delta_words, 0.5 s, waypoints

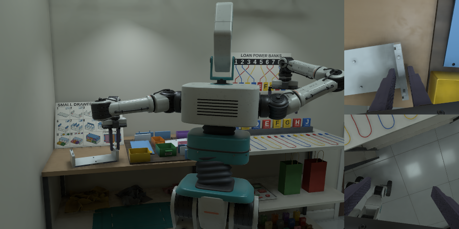R 605 278 1599, 0 100 0, 96 0 -26, 128. L -313 493 1583, 0 100 0, 91 0 42, 26. Base. Camera 1416, 0 19 98, 100 -1 0

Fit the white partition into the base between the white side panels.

R right 0 L right 17 up 40 away 43 cw 13 B500500500
